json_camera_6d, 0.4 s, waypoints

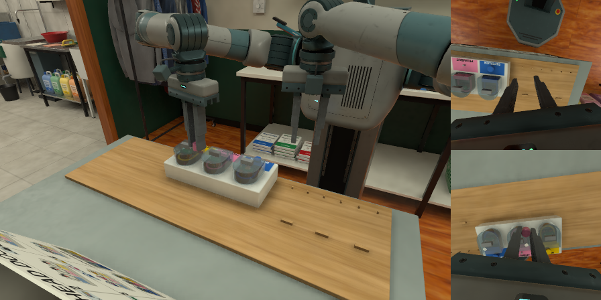R -73 -17 673, 2 87 49, -72 -33 61, 21. L 193 -29 639, 3 86 50, 97 10 -22, 40. Camera 1327, -3 -86 -50
{"right": {"position": [-0.073, -0.017, 0.673], "rotation": [-0.696, 0.365, -0.619, -0.718, -0.329, 0.613], "gripper": 0.021}, "left": {"position": [0.193, -0.029, 0.639], "rotation": [0.244, -0.495, 0.834, 0.969, 0.101, -0.224], "gripper": 0.040}}

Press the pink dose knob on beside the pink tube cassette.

{"right": {"position": [0.003, -0.030, 0.756], "rotation": [-0.695, 0.379, -0.611, -0.718, -0.332, 0.612], "gripper": 0.011}, "left": {"position": [0.192, -0.029, 0.639], "rotation": [0.244, -0.494, 0.835, 0.969, 0.099, -0.224], "gripper": 0.040}}
